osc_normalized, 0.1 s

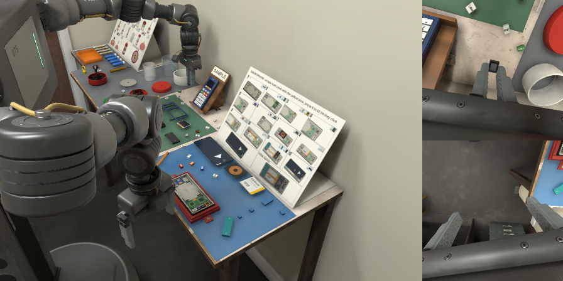R 399 -329 179, 0 0 -100, 73 68 0, 110. L 570 564 70, 0 1 -100, -43 90 1, 14. Base. Camera 457 -862 797, 11 80 -60, 99 -14 0

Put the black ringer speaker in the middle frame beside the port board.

[0.000, 0.000, 0.000, 0.000, 0.000, 0.000, -1.00, -0.020, -0.138, 0.003, 0.013, 0.001, -0.103, 0.78, 0.000, 0.000, 0.000]
